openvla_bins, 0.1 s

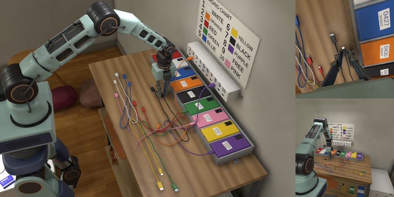R 71 -27 1524, -1 68 73, 92 -28 27, 19. Base. Camera 1087, -1 -70 -71

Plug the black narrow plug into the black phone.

128 128 128 128 128 128 0 128 128 128
